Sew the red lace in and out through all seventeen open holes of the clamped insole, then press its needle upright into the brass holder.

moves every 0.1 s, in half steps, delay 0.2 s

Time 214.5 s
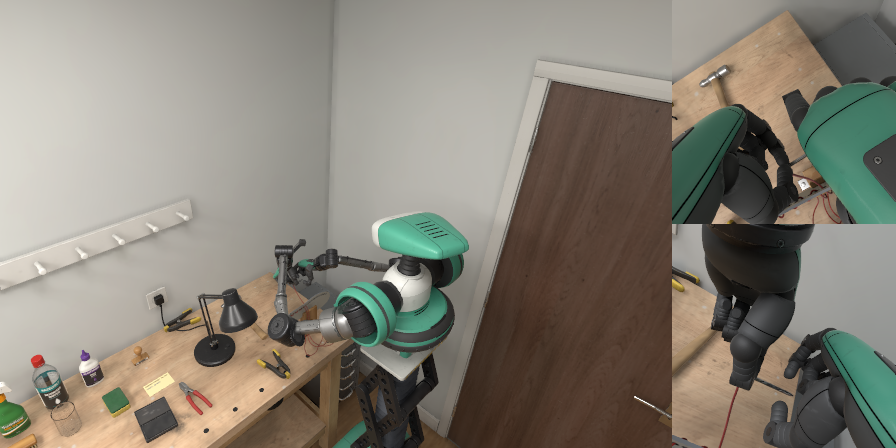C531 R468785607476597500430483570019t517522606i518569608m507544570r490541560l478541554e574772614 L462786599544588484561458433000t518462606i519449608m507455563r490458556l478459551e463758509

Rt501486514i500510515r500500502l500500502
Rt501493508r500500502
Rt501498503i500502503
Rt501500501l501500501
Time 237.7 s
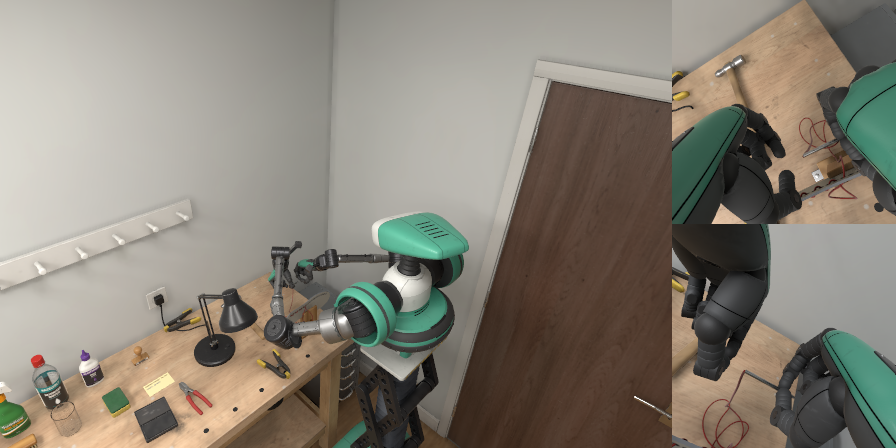C531 R468785607476597500430482570000t518538606i519551608m506545563r490542556l478541551e574763623 L457786594542589483565457437006t518468606i518438608m507456574r490460566l479461559e460757505

L521498522
L520498520502504501500
L513500514
L507500506
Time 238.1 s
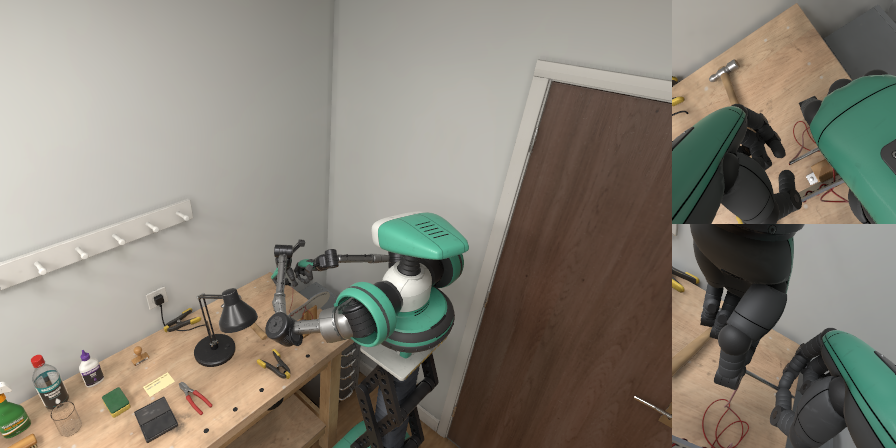C531 R468785607476597500430482570000t518538606i519551608m506545563r490542556l478541551e574763622 L461786598541589482563457435006t518468606i518438608m507456574r490460566l479461559e462757509

hold
hold
hold
Lt500497500i500503499
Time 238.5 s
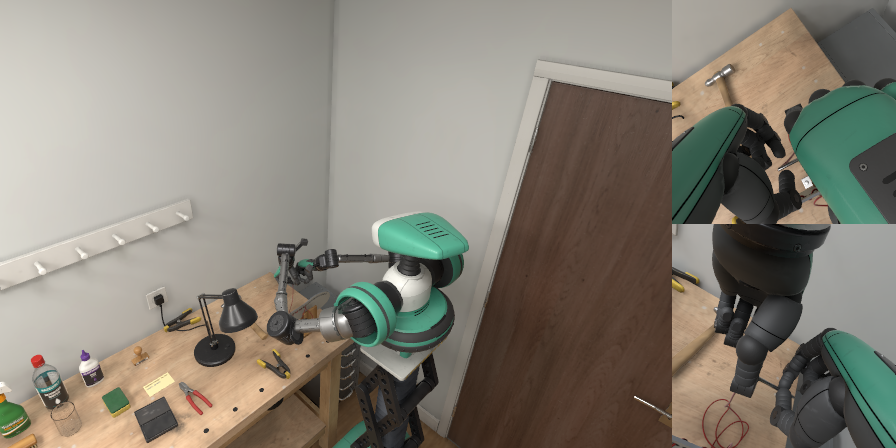C531 R468785607476597500430482570000t518538606i519551608m506545563r490542556l478541551e574763623 L462786599541589482563458434006t518468606i518438608m507456574r490460566l479461559e462757510

Lt500495500i501506500
hold
Li501505500
Li500505500
Lt500499500i500505500
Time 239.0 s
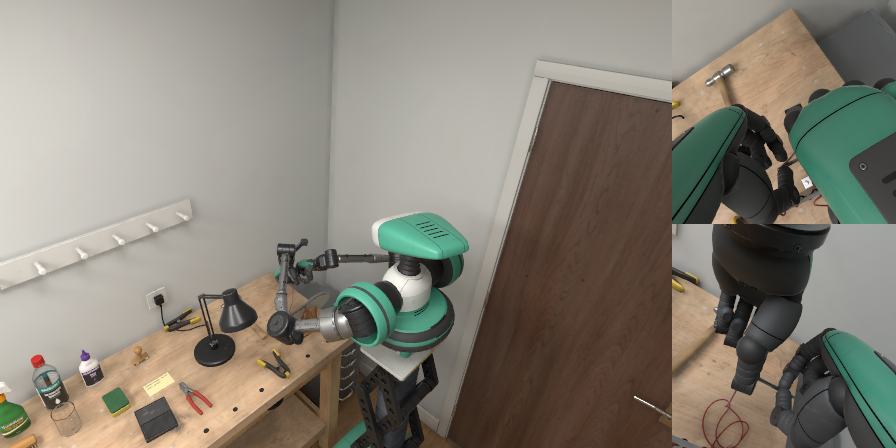C531 R468785607476597500430482570000t518538606i519551608m506545563r490542556l478541551e574763623 L462786599541589482563458434000t518464606i519444608m507456574r490460566l479461559e462757510

Lt500498500
Lt500497500i500501499
Lt500499500
Lt500497498i501505497r500500499l500500499
